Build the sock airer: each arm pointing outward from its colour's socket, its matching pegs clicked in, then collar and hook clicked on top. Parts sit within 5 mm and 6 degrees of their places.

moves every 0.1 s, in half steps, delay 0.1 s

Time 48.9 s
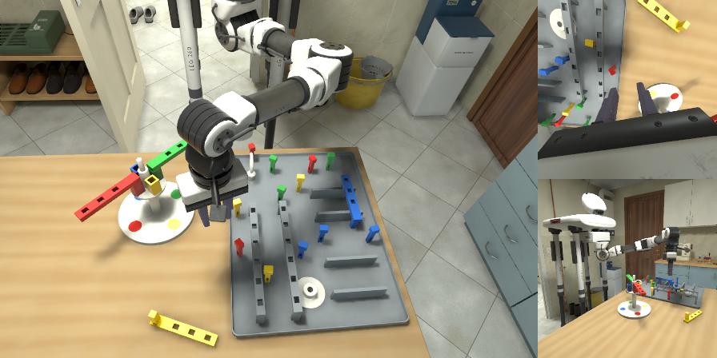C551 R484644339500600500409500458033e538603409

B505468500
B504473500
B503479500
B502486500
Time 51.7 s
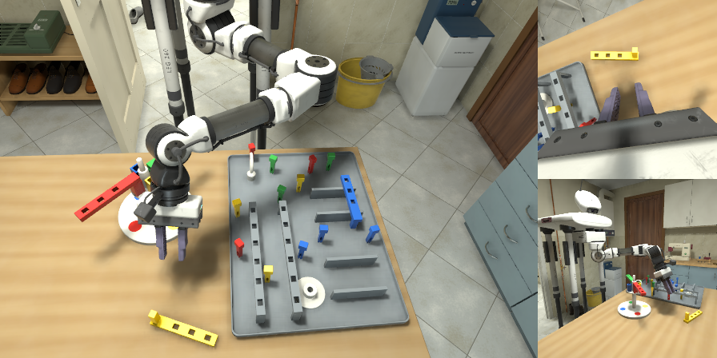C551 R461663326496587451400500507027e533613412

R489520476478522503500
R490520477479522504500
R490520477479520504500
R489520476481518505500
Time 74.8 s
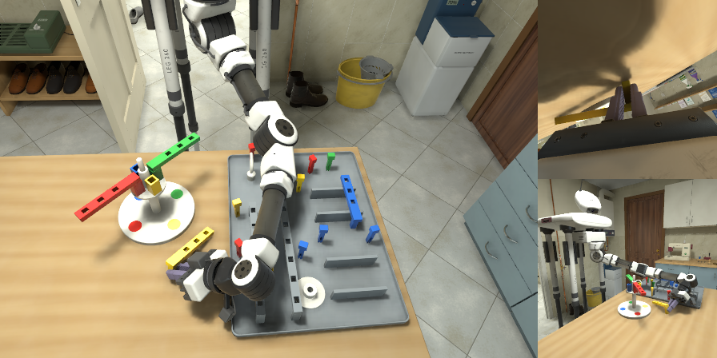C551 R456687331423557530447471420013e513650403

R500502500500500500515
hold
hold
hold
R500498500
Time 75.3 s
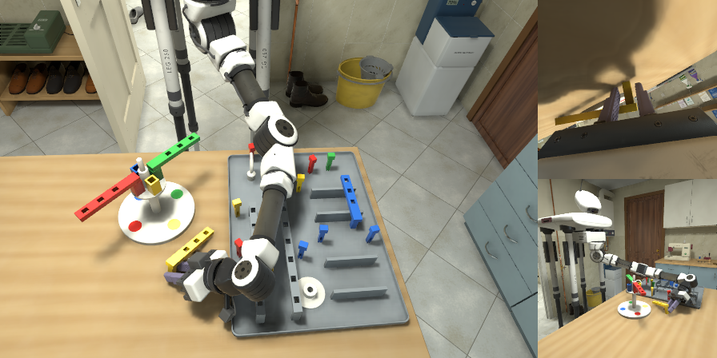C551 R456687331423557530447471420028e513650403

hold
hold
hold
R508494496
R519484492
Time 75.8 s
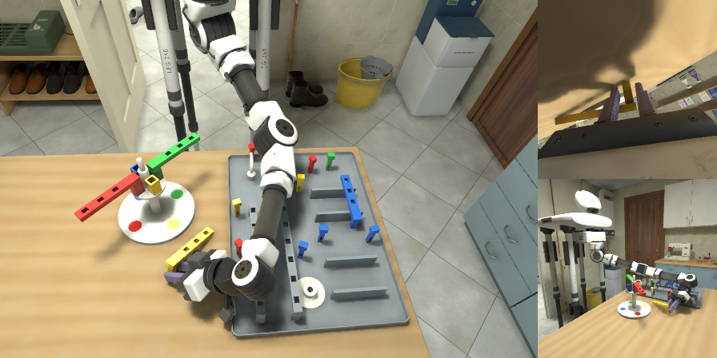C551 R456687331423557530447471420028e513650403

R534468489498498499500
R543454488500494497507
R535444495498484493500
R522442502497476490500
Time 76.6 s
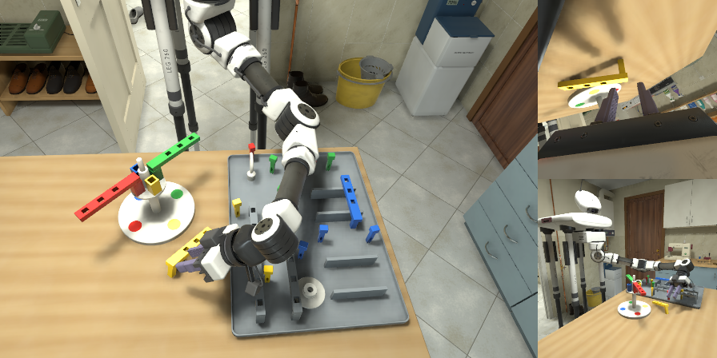C551 R466670330425565511464473411035e527644410

R501464511500470490500
R501462511502472488500
R503462510502472488500
R501462508502472488500
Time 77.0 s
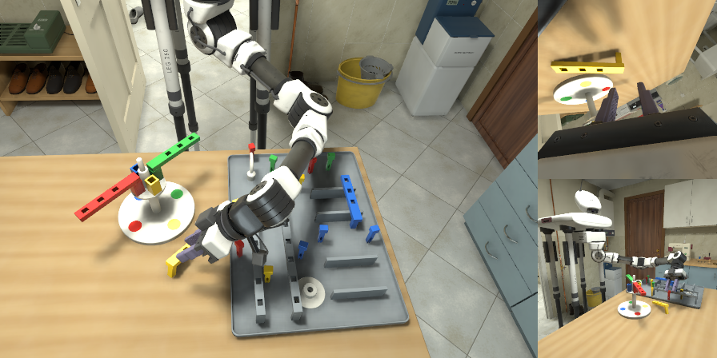C551 R466663332429570497480476405035e535641417

R501464511504470488500
R501464511504470488500
R501464511504472488500
R501464511506472489500
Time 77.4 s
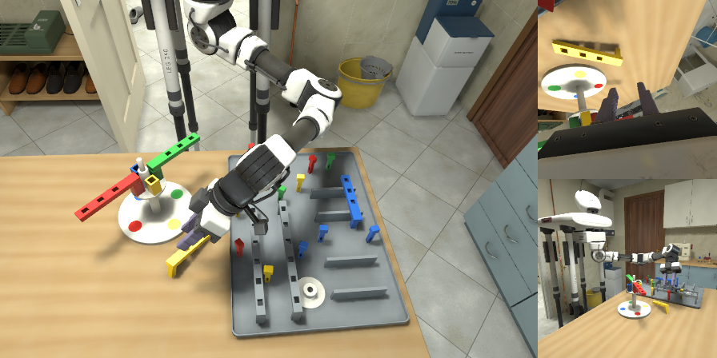C551 R466655334439577483500479402035e540635422

R502462514507470491500
R503462512507470491500
R502462514507472491500
R500464513507472491500
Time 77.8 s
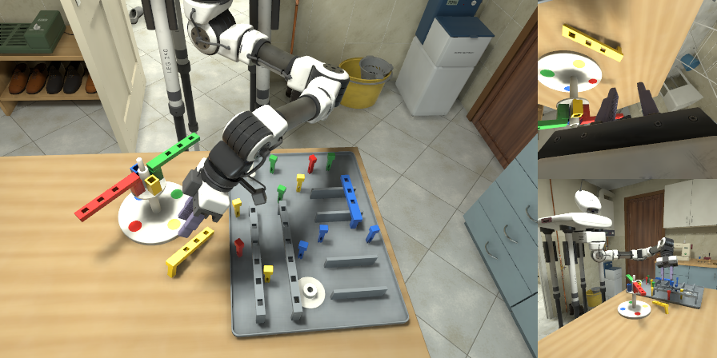C551 R467647337449582475519483403035e543625424

R499464514507472491500
R500464516509472492500
R498468516508474493500
R496474515507478495500
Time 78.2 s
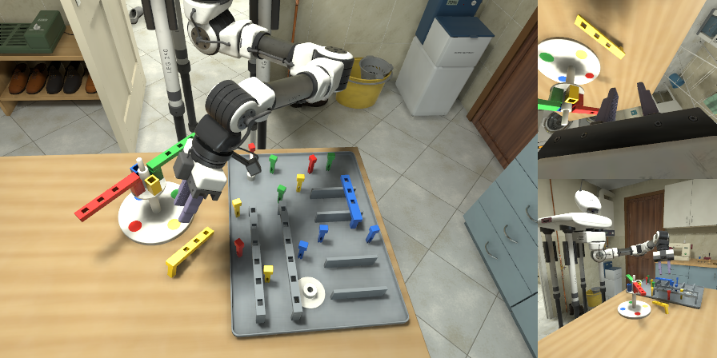C551 R467639340460587471538487408035e544614425

R493486512507482495500
R493498509505484497500
R491512505507484498500
R490524500508482496500
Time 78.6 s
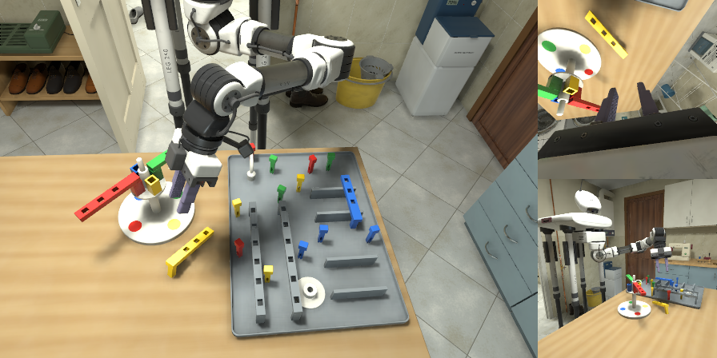C551 R465637342467589470549489414035e543608426

R491532495509476495500
R492538494511472496500
R492540494512472497500
R493542492512472497500
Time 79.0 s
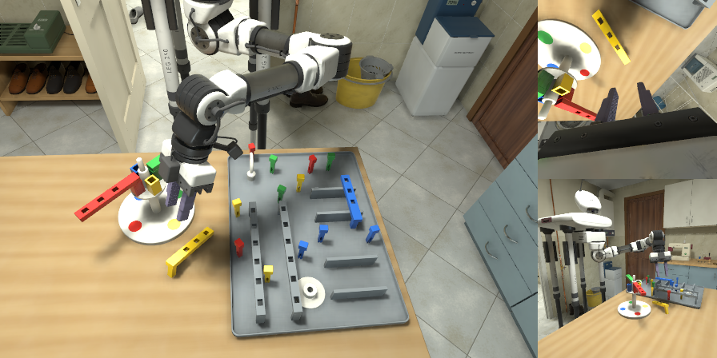C551 R464644341475592471563493423035e541605423

R493544492512472497500
R495546491511470499500
R492560488511472499500
R488574483508476499500
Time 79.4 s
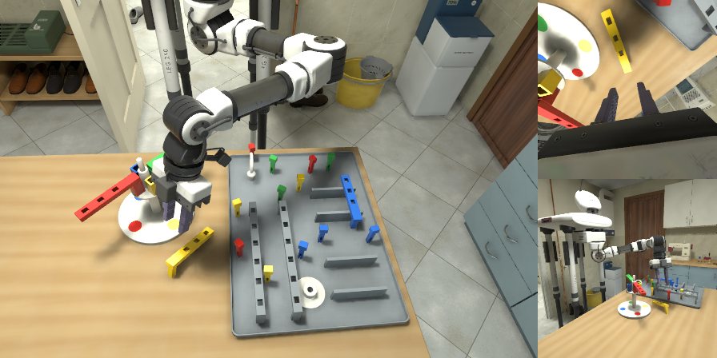C551 R462654340482595475578498437035e537605419

R485582480506486499500
R487580482
R490562487
R495540491
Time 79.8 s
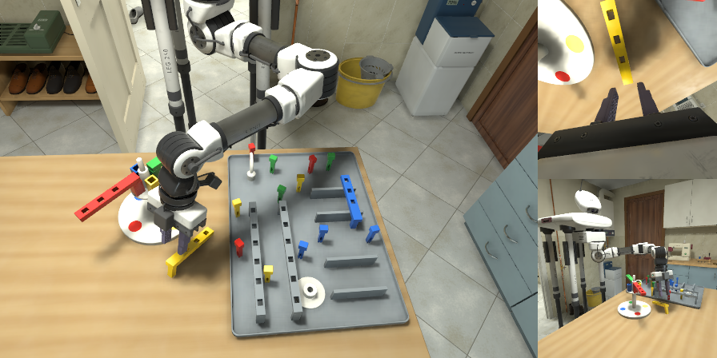C551 R460670336484596477583500444035e533610413

R497518495
R500508497
hold
R500502500
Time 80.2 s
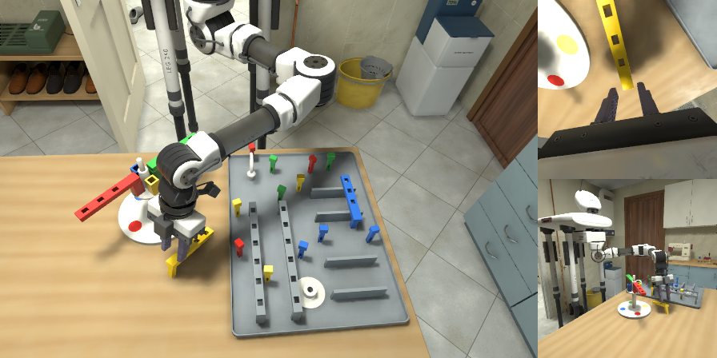C551 R459674335484596477583500444035e533613412

hold
hold
hold
R500506500
R498516499502498501500
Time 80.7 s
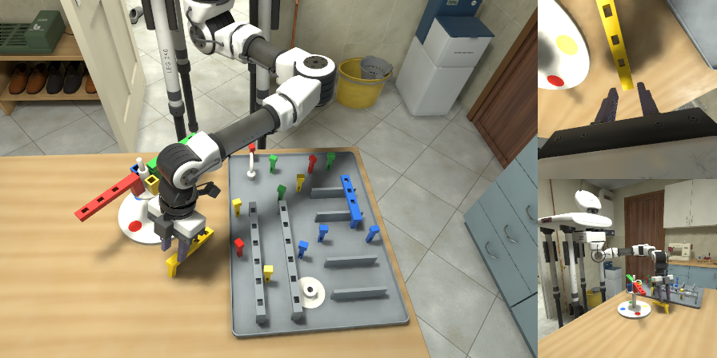C551 R459674335484596477583500444035e533613412

R497528495
R495536493
R495532493
R497522495
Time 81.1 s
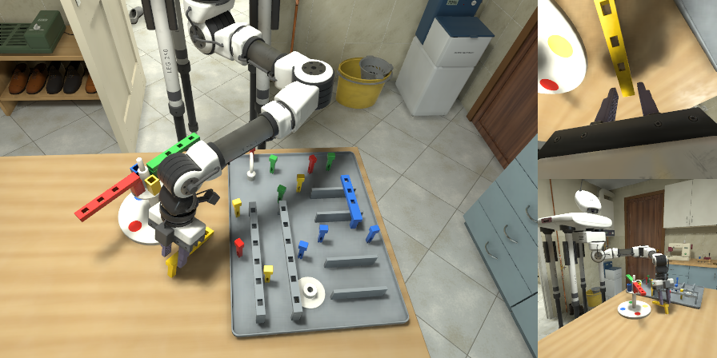C551 R458680334484596477583501445035e532616411

R500510497
R500504500
hold
R500500500501500498465
hold
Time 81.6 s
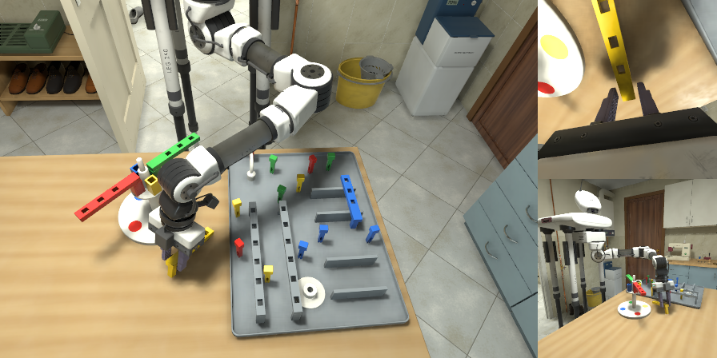C551 R458682334484596477583501445035e531618411

hold
hold
hold
hold
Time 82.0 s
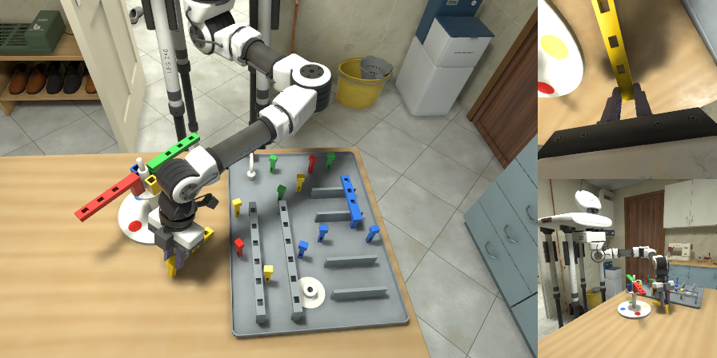C551 R458682334485596478583500445021e531617410

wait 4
R502488504
R505474507
R508450512500502500500
R510434516502506501500
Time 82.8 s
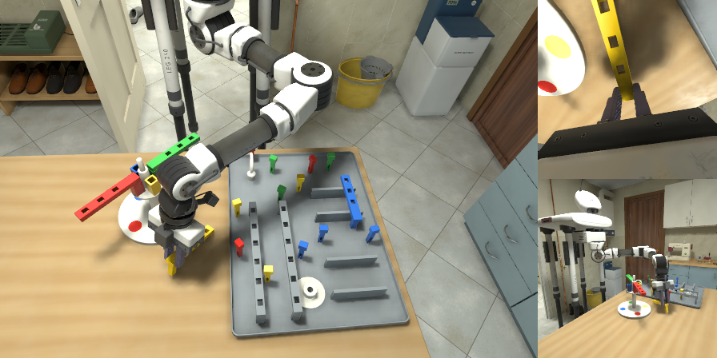C551 R458681334485596478583500445021e532616411

R508430519503518500500
R508438519505530497500
R505448517504536495500
R503456515504538495500
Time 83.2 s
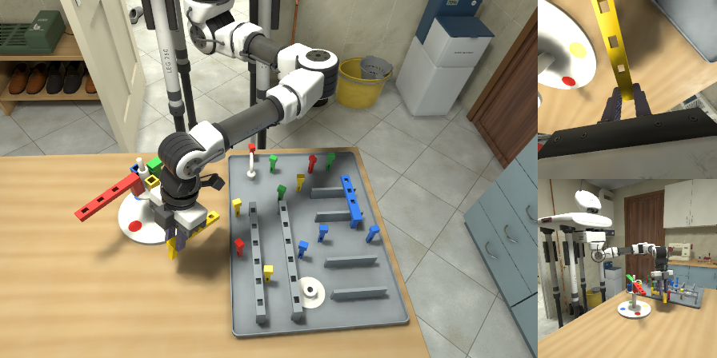C551 R460666338483597481576501435021e534610414

R503460515504538495500
R503460515504538495500
R500460516504536495500
R499462517505536494500
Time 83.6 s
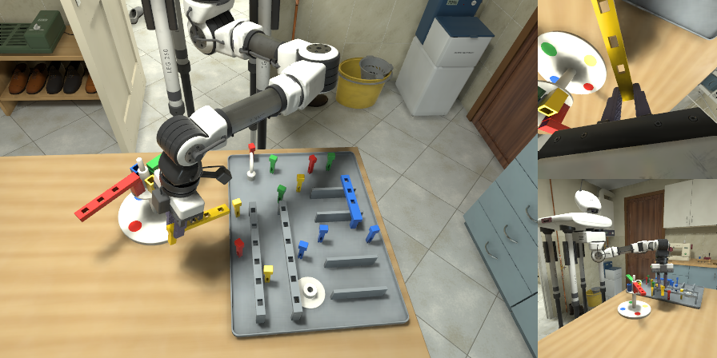C551 R461657341482598488556501417021e533607414

R499462517503536493500
R501462518502538494500
R499462520502538494500
R497464520502536494500
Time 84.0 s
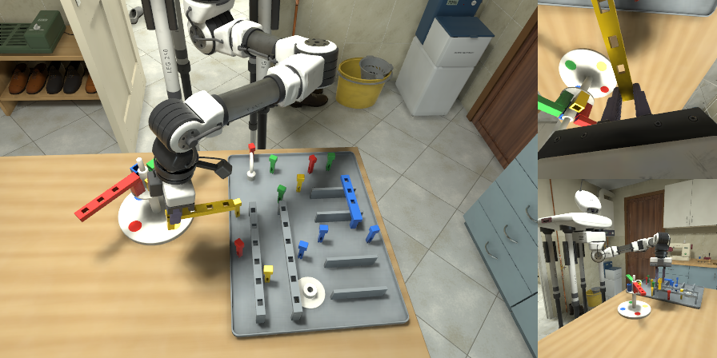C551 R461649344484599495532501405021e532603413

R494464521501536493500
R493464522501536493500
R490466525501538493500
R487470526501538493500
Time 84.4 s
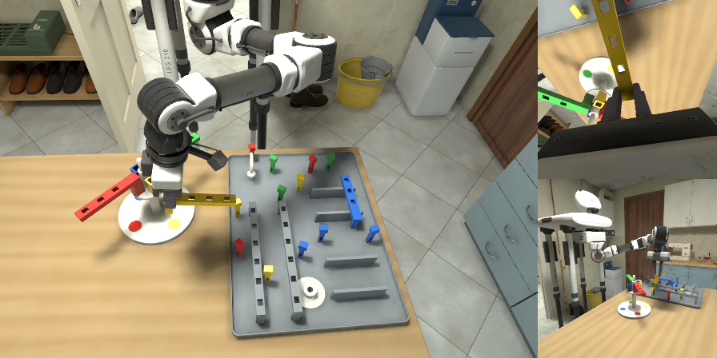C551 R460642349488599500507501400021e530600413

R484474526499536494500
R480476528499536494500
R479480529499536494500
R476484530499538494500
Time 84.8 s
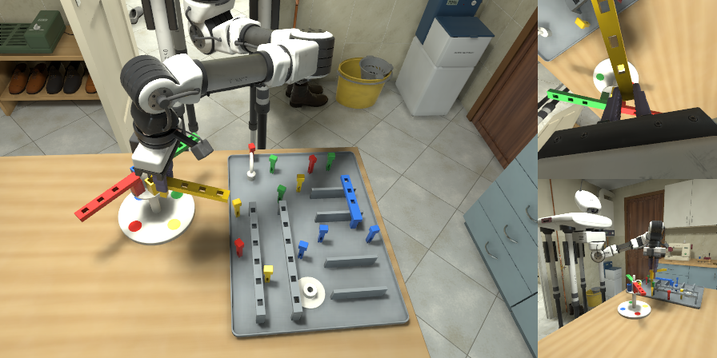C551 R457636354492600502480501402021e528597412

R475486528498538493500
R473488530498536493500
R473492530498534493500
R473500530498534496500
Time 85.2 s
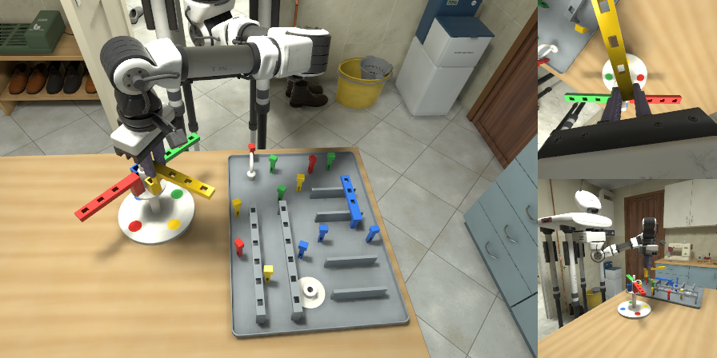C551 R452633360497600502455501411021e525595410

R475514528498530496500
R478528524497522498500
R486532514498512499500
R495528506
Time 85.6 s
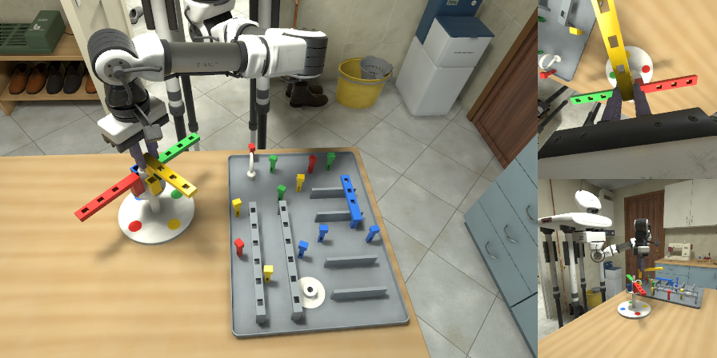C551 R447635366501600501437501422021e524596409

R500518500
R500510500
hold
hold
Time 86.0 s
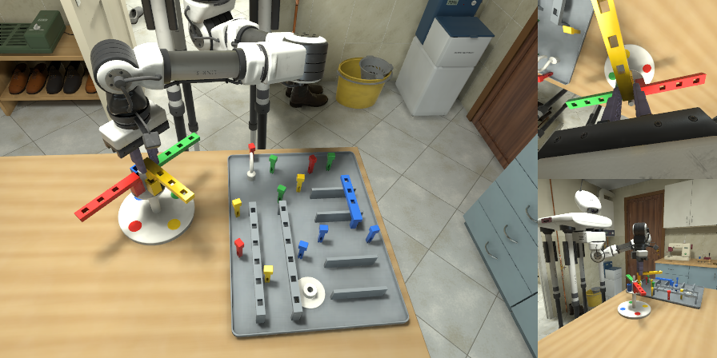C551 R446639367501600501436501424021e524598408

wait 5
R500506500
R499514502
R499524502
R500528500
